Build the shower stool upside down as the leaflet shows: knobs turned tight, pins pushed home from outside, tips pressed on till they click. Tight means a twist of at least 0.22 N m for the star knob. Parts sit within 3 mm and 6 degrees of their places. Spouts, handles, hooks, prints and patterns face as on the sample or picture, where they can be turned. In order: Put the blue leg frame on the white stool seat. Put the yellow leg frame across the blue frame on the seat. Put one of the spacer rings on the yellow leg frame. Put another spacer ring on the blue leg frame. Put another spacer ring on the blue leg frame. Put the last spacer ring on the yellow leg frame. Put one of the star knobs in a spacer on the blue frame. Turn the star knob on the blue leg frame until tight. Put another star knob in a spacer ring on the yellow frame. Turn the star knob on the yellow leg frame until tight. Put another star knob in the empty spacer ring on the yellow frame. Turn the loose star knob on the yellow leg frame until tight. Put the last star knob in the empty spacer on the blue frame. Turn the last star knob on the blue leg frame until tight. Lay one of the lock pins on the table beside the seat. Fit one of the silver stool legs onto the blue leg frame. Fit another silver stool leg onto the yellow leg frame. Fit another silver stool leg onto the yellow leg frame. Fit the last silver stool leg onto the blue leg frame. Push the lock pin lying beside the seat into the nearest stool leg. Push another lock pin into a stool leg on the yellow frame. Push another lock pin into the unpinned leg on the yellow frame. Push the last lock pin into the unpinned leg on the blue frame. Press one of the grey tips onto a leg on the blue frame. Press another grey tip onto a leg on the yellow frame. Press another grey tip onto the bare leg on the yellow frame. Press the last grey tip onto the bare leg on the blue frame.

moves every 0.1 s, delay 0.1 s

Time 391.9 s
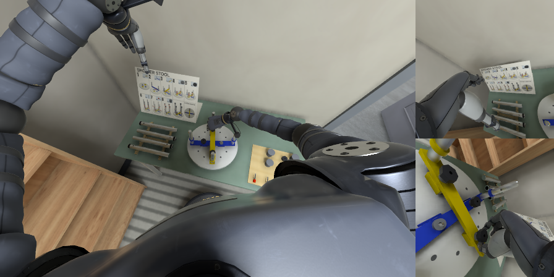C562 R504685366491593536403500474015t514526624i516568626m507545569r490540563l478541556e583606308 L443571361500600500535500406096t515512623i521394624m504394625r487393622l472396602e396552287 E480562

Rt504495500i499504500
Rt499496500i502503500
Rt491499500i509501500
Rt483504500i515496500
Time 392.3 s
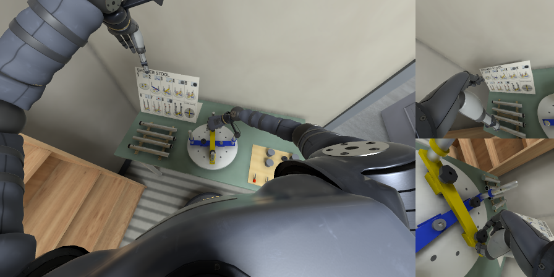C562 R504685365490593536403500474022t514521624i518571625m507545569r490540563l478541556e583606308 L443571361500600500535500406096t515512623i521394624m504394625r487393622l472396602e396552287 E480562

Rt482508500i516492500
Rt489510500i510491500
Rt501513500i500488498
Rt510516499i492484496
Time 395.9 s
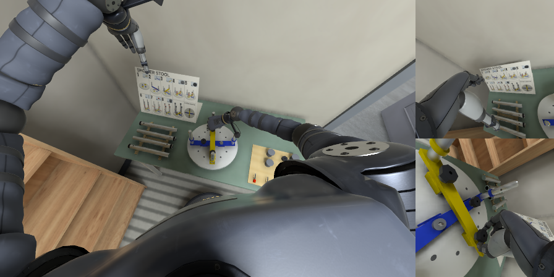C562 R504685365491593536403500474017t515524624i515569626m507545569r490540563l478541556e583606308 L443571361500600500535500406096t515512623i521394624m504394625r487393622l472396602e396552287 E480562

Rt498497500i503503499
Rt489500500i510500500
Rt483505500i516495500
Rt483508500i516492500
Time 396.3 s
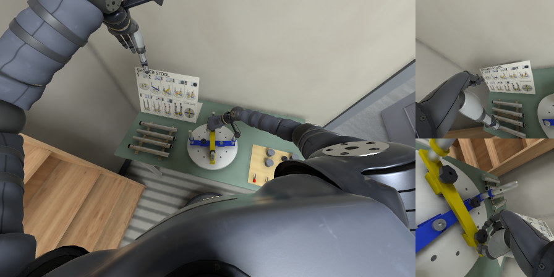C562 R504685365490593536403500474019t506523624i525570626m507545569r490540563l478541556e583606308 L443571361500600500535500406096t515512623i521394624m504394625r487393622l472396602e396552287 E480562

Rt491510500i508491499
Rt503513499i498487497
Rt512517498i491483495
Rt514516497i490482494
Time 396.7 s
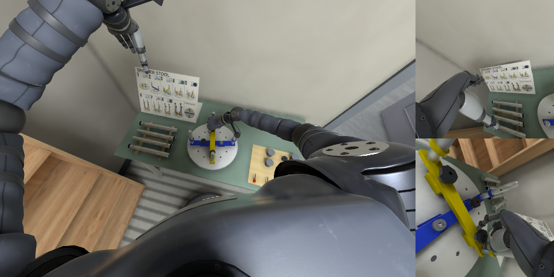C562 R504685365490593536403500474005t499533624i532561625m507545569r490540563l478541556e583606308 L443571361500600500535500406096t515512623i521394624m504394625r487393622l472396602e396552287 E480562

Rt515510499i491485495
Rt515510498
Rt516510498i490485494
Rt516512496i490485493
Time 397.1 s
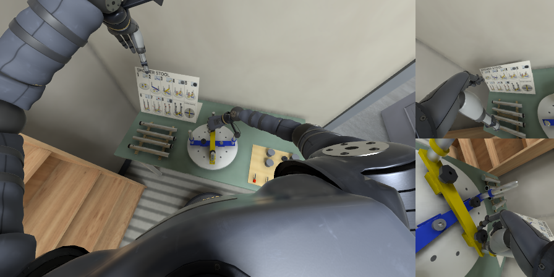C562 R504685365490593536403500474007t502532624i531562626m507545569r490540563l478541556e583606308 L443571361500600500535500406096t515512623i521394624m504394625r487393622l472396602e396552287 E480562

Rt515514495i490484493
Rt516515495i492483493
Rt515516495i493482494
Rt515518495
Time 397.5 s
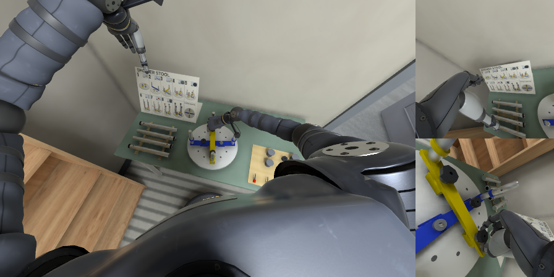C562 R504685365490593536403500474013t507528624i521566626m507545569r490540563l478541556e583606308 L443571361500600500535500406096t515512623i521394624m504394625r487393622l472396602e396552287 E480562

hold
Rt508512497i500487496
Rt507501499i499498498
Rt507494500i498504499
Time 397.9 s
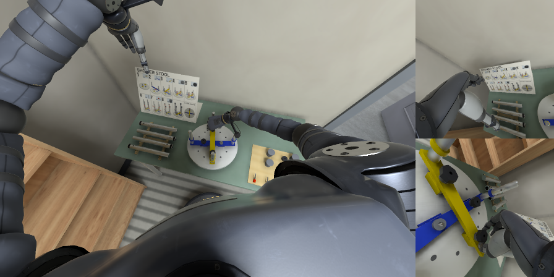C562 R504685365491593536403500474015t511526624i516568626m507545569r490540563l478541556e583606308 L443571361500600500535500406096t515512623i521394624m504394625r487393622l472396602e396552287 E480562

hold
Rt502496500
Rt499498500i500501500
Ri501500500
Rt500501500i500500501
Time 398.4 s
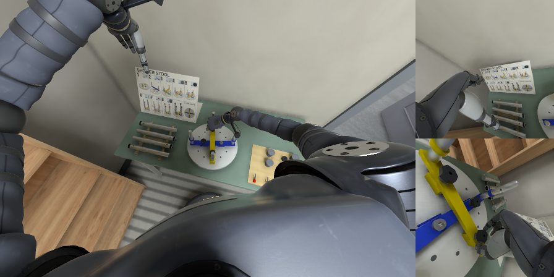C562 R504685365490593536403500474022t516521624i515572625m507544569r490540563l478541556e583606308 L443571361500600500535500406096t515512623i521394624m504394625r487393622l472396602e396552287 E480562

Rt499501500i500501500m500500502r500500501l500500501
Ri500501500m499500502r500500502l500500502
Rm499500502
Rt499504500i500495500m500499504r500500502l501499503
R500501499501500500500i500496500m500499503
R500501499501503500500i500495500
R500501499500510499500t500499500i500499500
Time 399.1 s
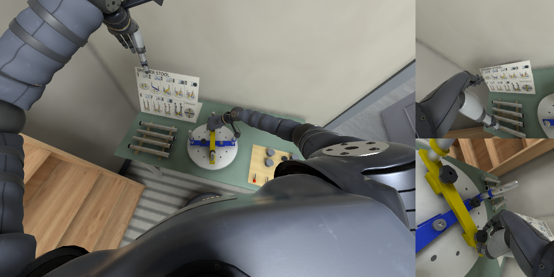C562 R504685365491592537403500475017t515524624i515570625m506543574r490540566l479540560e584606308 L443571361500600500535500406096t515512623i521394624m504394625r487393622l472396602e396552287 E480562

R500501499500515499500t502518496i503481495m500500499r500500499l500500499
R500501500500516500500t505537486i507464484m500500497r500500497l500500497
R499501500500516500500t507548474i509453471
R499501500500517500500i509453472m500500497r500500497l501500497
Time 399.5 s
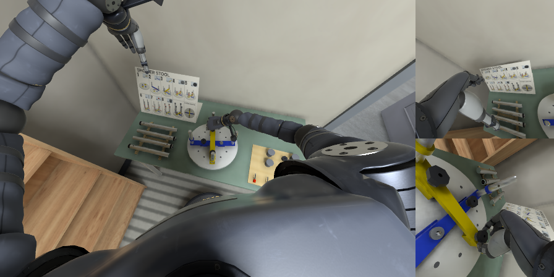C562 R504685365499593538400501495013t513527624i515567625m506543572r491540564l479540558e585607306 L443571361500600500535500406096t515512623i521394624m504394625r487393622l472396602e396552287 E480562

R498500498500517501500t509547474i510453472m500500497r500500497l501500498
R497500497500517501500m500500497l500500498
R496500497500517500500m500500497r499500497l500500498
R497500498500517499500
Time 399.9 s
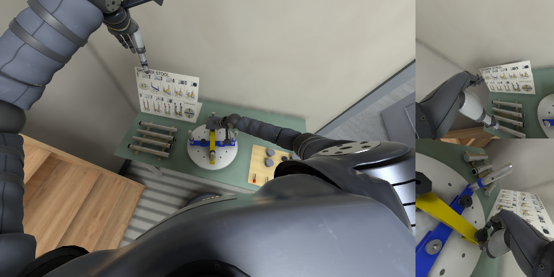C562 R504685365507593537402500520011t510530623i516567624m506543568r491540561l479540555e583613298 L443571361500600500535500406096t515512623i521394624m504394625r487393622l472396602e396552287 E480562

R497499498500517499500t513545474m500500497r500501497l500501498
R497499498500517500500
R497499499500514500500t516545474i509454473m500500497r500501498l500501498
hold
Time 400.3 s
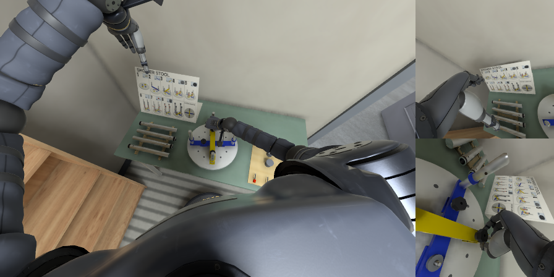C562 R504685365515593535409500542010t507530623i516566624m506543565r491541558l479541553e578620290 L443571361500600500535500406096t515512623i521394624m504394625r487393622l472396602e396552287 E480562

R498499498
Rt518545474i509454474m500501499r499501499l500501499
hold
R500500499500500500500
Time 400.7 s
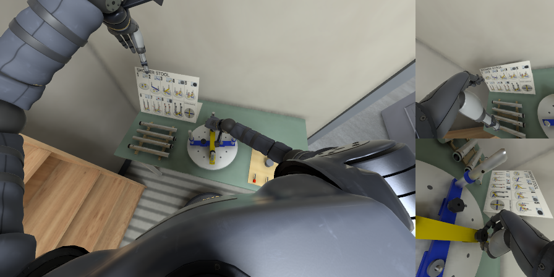C562 R504685365516592534410499544010t508530623i516566624m506544563r490541556l479542551e577620289 L443571361500600500535500406096t515512623i521394624m504394625r487393622l472396602e396552287 E480562

Rt519545474m500501499r500502499
hold
hold
R498501498t517541479i508457478
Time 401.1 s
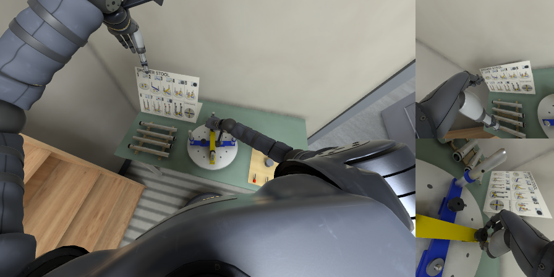C562 R505685366516592535410499544010t510531623i516567624m506545562r490543556l479542550e578620290 L443571361500600500535500406096t515512623i521394624m504394625r487393622l472396602e396552287 E480562

Rt508520493i502479493
Rt499500500i500501500
Rt500499500i501502500
Rt501498500i501503500
Rt502498499i500503500
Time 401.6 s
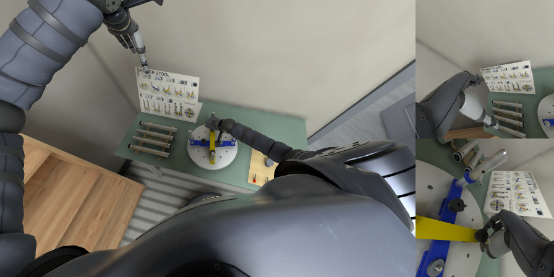C562 R504685366516592535410499544015t507527623i516569624m506545562r490543556l478542551e577620290 L443571361500600500535500406096t515512623i521394624m504394625r487393622l472396602e396552287 E480562

hold
Ri500501500
Rt502500500i500497500
Ri500496500
Ri500496500
Rt506499502i499502501m500497508r500496506l501497505
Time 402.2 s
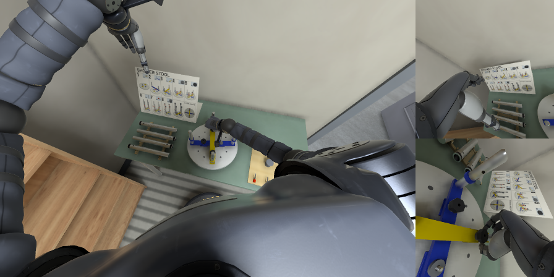C562 R504685366516593534410499544017t509525622i516569624m506545562r490543556l478542551e577620290 L443571361500600500535500406096t515512623i521394624m504394625r487393622l472396602e396552287 E480562

R500500499500497499500t503500501i500502500m500499504r500498503l500499503
R499499498500493499500t499501500i500500499m500501498r500501499l500501499
R499498499499487499500m500501495r500501498l500502497
R499499499499483499500m500501497r500501498l500501498
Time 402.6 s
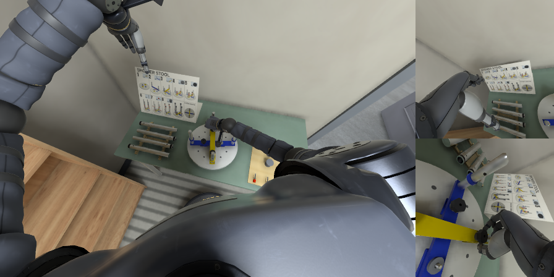C562 R504685365515592535407500538019t511524624i515570624m506545564r490542557l478541552e578619291 L443571361500600500535500406096t515512623i521394624m504394625r487393622l472396602e396552287 E480562

R500499500500481500500i500499500r500501499
R500500499500481500500t499502499r500501499
R500500500499484500500t499503499r500501499
R500500500499488500500
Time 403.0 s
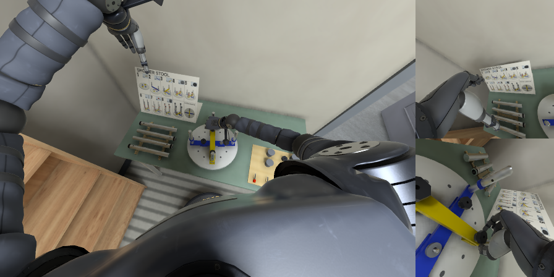C562 R503684365505592538400502509019t509523623i515569624m506545563r490543556l478542551e584609303 L443571361500600500535500406096t515512623i521394624m504394625r487393622l472396602e396552287 E480562

R500500500500493500500t499503499
Rt500504499
R500501499
hold
Rt506500501i499504501m500499505r500498504l501498504
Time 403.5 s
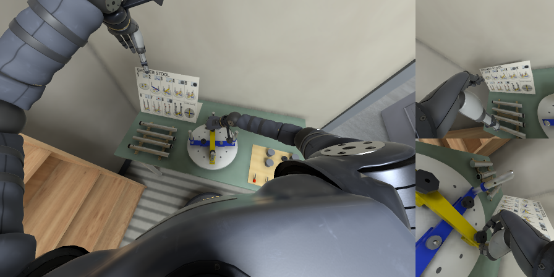C562 R504684365503592538400501503018t509524622i515569624m506545563r490543556l478542551e585607305 L443571361500600500535500406096t515512623i521394624m504394625r487393622l472396602e396552287 E480562

Rt506504501i500498501m500499511r500497509l501497508
Rt506510499i501492499m500499507r500498506l501498505
Rt504516497i502485497m500501500r499500500l500501500
Rm500500497r500500497l501501497
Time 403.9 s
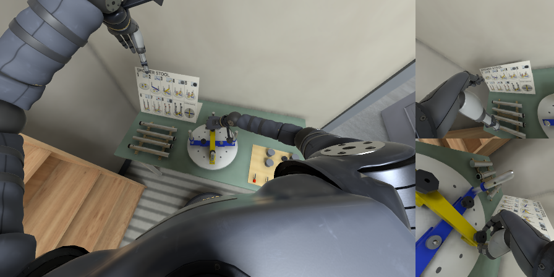C562 R504684365503592538400502503016t512524624i515568625m506544571r490540563l479539557e585607305 L443571361500600500535500406096t515512623i521394624m504394625r487393622l472396602e396552287 E480562

Rt504517496i502486496m500500497r500500497
Rm500500497r500501497l500501498
Rm500500497r500501497l500500498
Rm500500497l500500498
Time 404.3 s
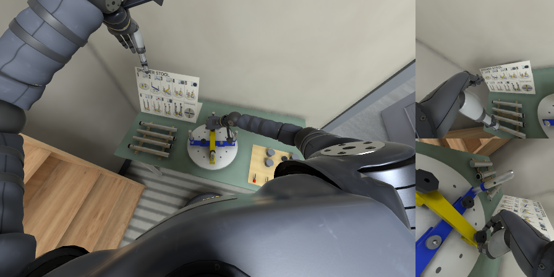C562 R504684365503592538400502503016t512525624i516567625m506544566r490541559l479541554e585607305 L443571361500600500535500406096t515512623i521394624m504394625r487393622l472396602e396552287 E480562

Rm500500497r500501498l500501498
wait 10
Rt502514497m500500501r500500501l500500501
Rt500499500i500501500m500500502r500499502
Rt499495500i501505500m500500503l500499502
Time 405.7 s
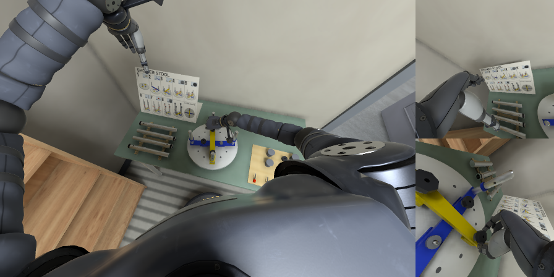C562 R504684365503592538400501503016t512525624i516567625m507544563r490542557l478542552e585607305 L443571361500600500535500406096t515512623i521394624m504394625r487393622l472396602e396552287 E480562

Rt495497500i506504500r500499502
Rt489501500i512499500m500500502r500500502l501499502
Rt485507500i514494500m500500502r500500502
Rt487508500i512492500r500500502l501500502
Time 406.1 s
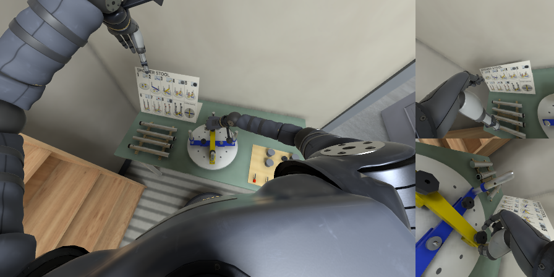C562 R503684365503592538400501503020t504522624i525570625m506544566r490541560l478540554e585607305 L443571361500600500535500406096t515512623i521394624m504394625r487393622l472396602e396552287 E480562

Rt496510500i503491499m500500502
Rt507514499i495487497r500500501
Rt514517498i491483495r500500501
Rt516511500i492486496m500500501
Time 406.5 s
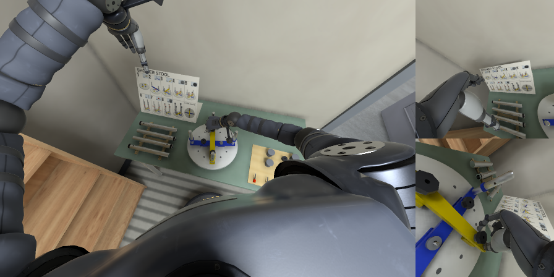C562 R503684365503592538400501503005t497532624i531561624m506544569r490541561l479541556e585607305 L443571361500600500535500406096t515512623i521394624m504394625r487393622l472396602e396552287 E480562

Rt516510499
Ri492487495l500500501
Rt515511498
Rt515512498i493487494r500500501
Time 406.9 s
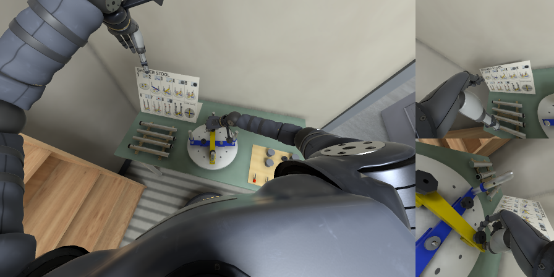C562 R503684365502592538400501503007t500531624i528562625m506544569r490541562l479541556e585607305 L443571361500600500535500406096t515512623i521394624m504394625r487393622l472396602e396552287 E480562

Rt516512497i494487494
Rt516513497i494487494
Rt517513496i495487494m500500501
Ri495487495
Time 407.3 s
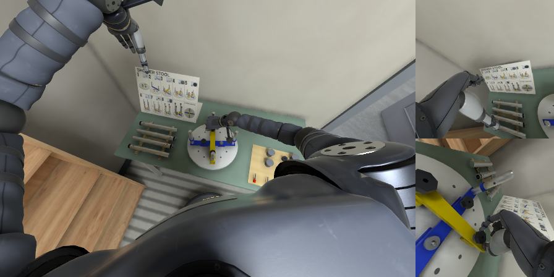C562 R503684365502592538400501503007t500531623i523563624m506544569r491541563l479541557e585607305 L443571361500600500535500406096t515512623i521394624m504394625r487393622l472396602e396552287 E480562

Rt507495501i498503500
Rt506492501i500506500
Rt505491501i502507500
Rt502494501i503504500
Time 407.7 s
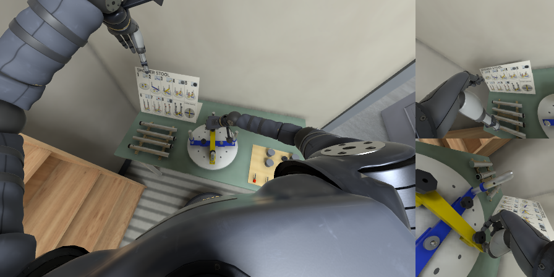C562 R503683365502592538400501503011t502529622i520566624m506544570r491541563l479541557e585607305 L443571361500600500535500406096t515512623i521394624m504394625r487393622l472396602e396552287 E480562

Rt495500501i506500501
Rt490504500i509495500
Rt490507500i509493500
Rt496508500i505492499
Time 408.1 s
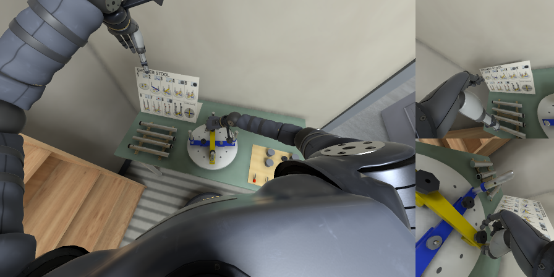C562 R504684365503592538400502503016t498525623i529567625m506544570r491541563l479541557e585607305 L443571361500600500535500406096t515512623i521394624m504394625r487393622l472396602e396552287 E480562

Rt505512500i498490498
Rt512516499i492485496
Rt514516498i491483494
Rt515510500i492487496
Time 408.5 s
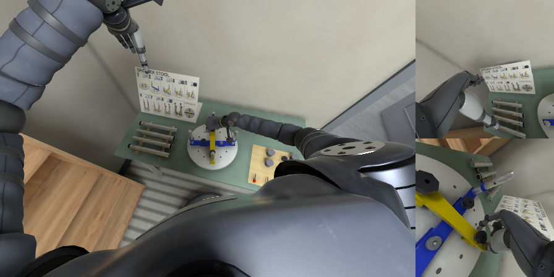C562 R503684365502592538400501503005t497533624i531560624m506544570r491541563l479541557e585607305 L443571361500600500535500406096t515512623i521394624m504394625r487393622l472396602e396552287 E480562

hold
Rt515510499i492487495
Rt515511499
Rt515511498i494487495
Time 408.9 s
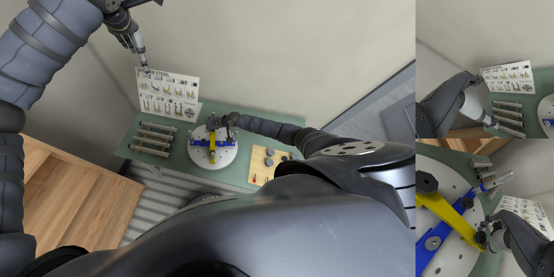C562 R503683365502592538400501503006t499532624i528562625m506544570r491541563l479541557e585607305 L443571361500600500535500406096t515512623i521394624m504394625r487393622l472396602e396552287 E480562

hold
Rt515512497i494487494
hold
hold
Rt502495501i501503500
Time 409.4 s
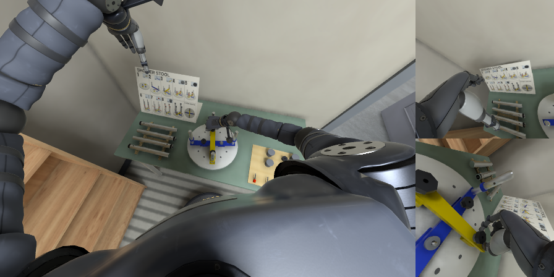C562 R503684365502592538400501503007t500531623i525562624m506544570r491541563l479541557e585607305 L443571361500600500535500406096t515512623i521394624m504394625r487393622l472396602e396552287 E480562

Rt500493501i503506500
hold
Rt498497501i504502500
Rt496502500i505498500
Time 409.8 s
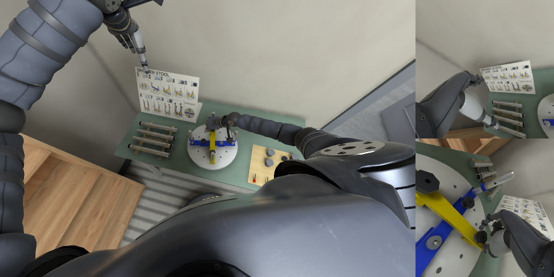C562 R504684365503592538400502503016t499525624i528568624m506544570r491541563l479541557e585607305 L443571361500600500535500406096t515512623i521394624m504394625r487393622l472396602e396552287 E480562

Rt494504500i505495500
Rt497505500i503495500
Rt503508500i498492499
Rt510513499i493487497
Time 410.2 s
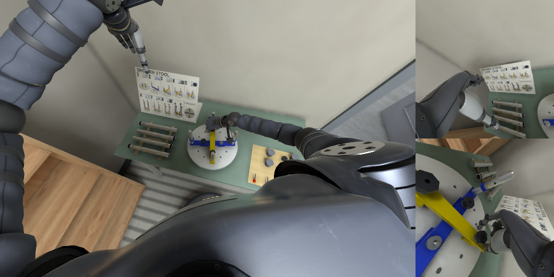C562 R504684365503592538400502503008t495530624i532562624m506544570r491541563l479541557e585607305 L443571361500600500535500406096t515512623i521394624m504394625r487393622l472396602e396552287 E480562

Rt514516498i491483495
Rt516510500i492486496
hold
Ri492487495
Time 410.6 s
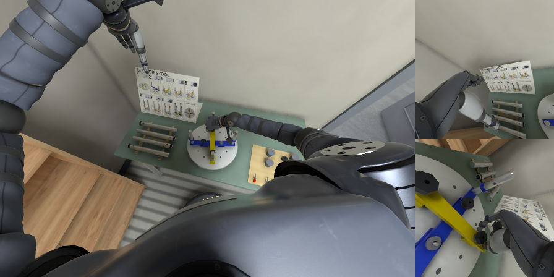C562 R503684365502592538400501503005t498532624i531560625m506544570r491541563l479541557e585607305 L443571361500600500535500406096t515512623i521394624m504394625r487393622l472396602e396552287 E480562

hold
Rt515511499i493487495
hold
hold
hold
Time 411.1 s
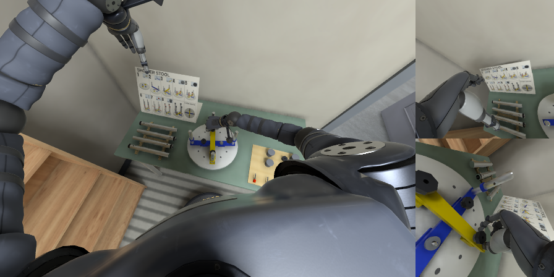C562 R503683365502592538400501503006t499531623i527562625m506544570r491541563l479541557e585607305 L443571361500600500535500406096t515512623i521394624m504394625r487393622l472396602e396552287 E480562

Rt514511498
Rt510514497i495486494
Rt504506499i498494497
Rt498497500i502502499
Rt498494501i503504500
Rt502492501i499505500
Rt508492500i494506500
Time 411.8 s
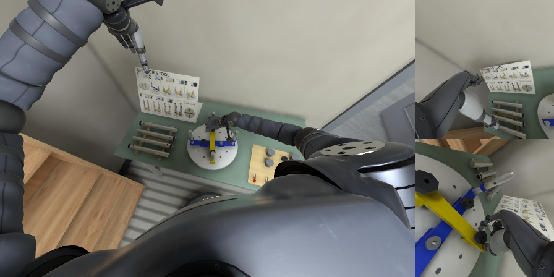C562 R504684365503592538400502503011t497528623i530565625m506544570r491541563l479541557e585607305 L443571361500600500535500406096t515512623i521394624m504394625r487393622l472396602e396552287 E480562

Rt512494500i489506500
Rt512495500i490504500
Rt500500501i499500501m500500501
Rt506500501i496502501m500500504r500500502l500500501
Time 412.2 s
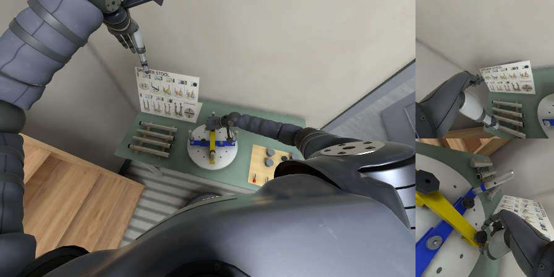C562 R504684365503592538400502503022t510521624i518571625m506544570r491541563l479541557e585607305 L443571361500600500535500406096t515512623i521394624m504394625r487393622l472396602e396552287 E480562

Rt506500500r500499503l500500502
R500501500500501500500t507500500i495501500
R500502500500506501500l500499501
R500503501499512501500l500499501
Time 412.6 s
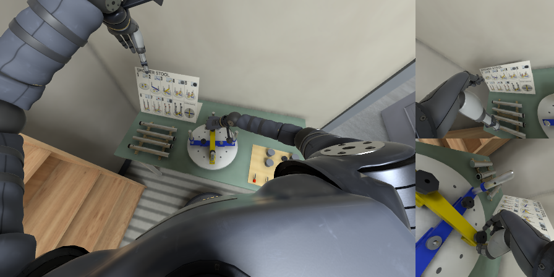C562 R504684365503592538400501505022t515521624i515573626m506544574r491540565l478540558e585608304 L443571361500600500535500406096t515512623i521394624m504394625r487393622l472396602e396552287 E480562

R500503501500510501500
R500501500
hold
hold
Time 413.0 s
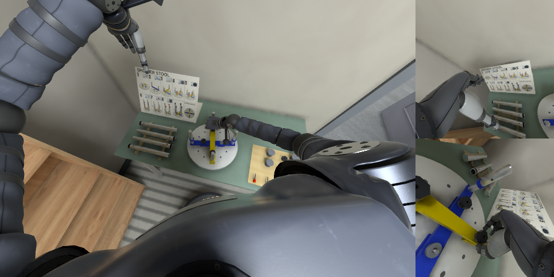C562 R504684365506593537401500515022t515521625i515573626m506544574r491540566l478539559e584611301 L443571361500600500535500406096t515512623i521394624m504394625r487393622l472396602e396552287 E480562

Rt500505500i500495500
R501502500499501500500i500494500
R500502500499502500500t500502500i500494500
R499501500500504500500t500501499i500497499
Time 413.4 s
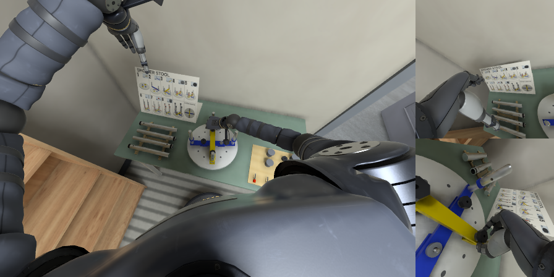C562 R504685365506593537401500517018t515524625i515569626m507544574r491540566l478539559e584611301 L443571361500600500535500406096t515512623i521394624m504394625r487393622l472396602e396552287 E480562

R500501500500505500500t502521494i503479493m500500499r499500499l501500499
R500501500500505500500t505540484i507463483m500500497r500500497l501500497
R500501500500505500500t507551472i510453471r500500497
R499501500500506500500t508549473i510454472m500500497r500500497
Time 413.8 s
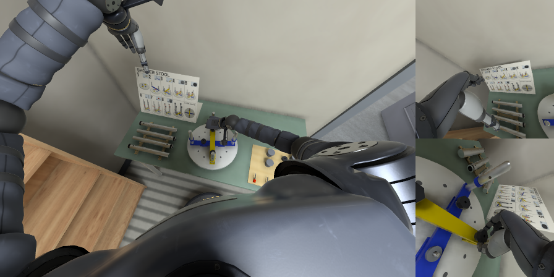C562 R504685365509593536403500524013t513527624i515566625m507544572r490540563l479540557e583613298 L443571361500600500535500406096t515512623i521394624m504394625r487393622l472396602e396552287 E480562

R499500499500506500500t509549473i510454472m500500497r500500497l500500498
R499500499500506500500t511547474m500500497l500500498
R499500499500506500500i510453472m500500497r500500497l500501498
R499500499500505500500
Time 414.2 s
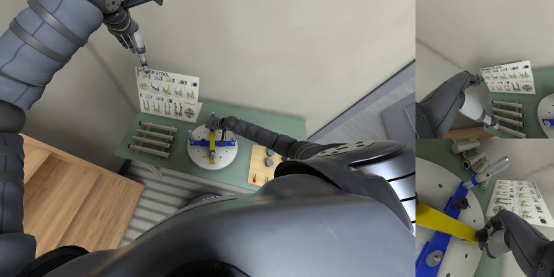C562 R504685365512593535405500532012t511529623i515567624m507544568r490540560l479540554e581616295 L443571361500600500535500406096t515512623i521394624m504394625r487393622l472396602e396552287 E480562

R498500499500505499500m500500497r500501497l500501498
R499500499500506499500
R499499499500506500500t515545475m500500497l500501498
R498499499500506500500m500500497r499501499
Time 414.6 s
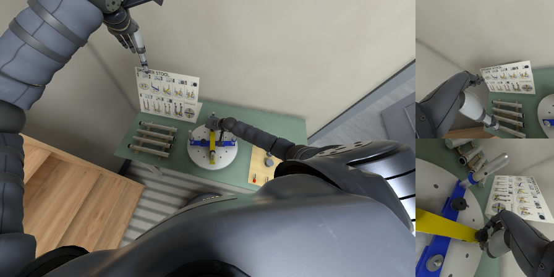C562 R504685365514593535408500539010t509530623i516567624m507544565r491541558l479541552e579618292 L443571361500600500535500406096t515512623i521394624m504394625r487393622l472396602e396552287 E480562

R498499499500505500500
hold
R498499498499503499500t516545474i510454473m500501500r500501499l500500499
R498499498499503499500
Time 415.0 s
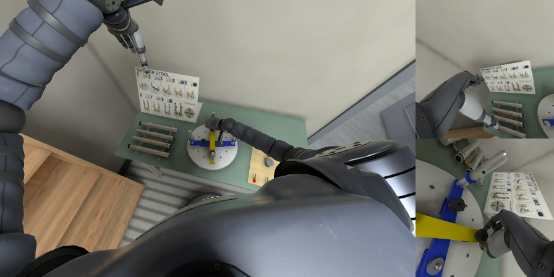C562 R504685365516593535409500542010t509530623i516567624m507544563r490541557l479542551e578619291 L443571361500600500535500406096t515512623i521394624m504394625r487393622l472396602e396552287 E480562

R498499498499503500500
hold
Rt517545474r500501500
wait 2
R500500499500500500500
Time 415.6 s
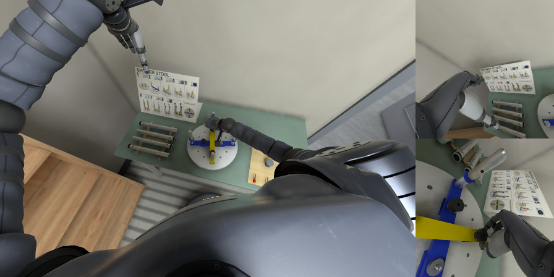C562 R504685366516593534410500544011t510530623i515567624m507545563r490543556l479541550e578620290 L443571361500600500535500406096t515512623i521394624m504394625r487393622l472396602e396552287 E480562

Rt517545473i510454474
hold
hold
R500501500500500500500
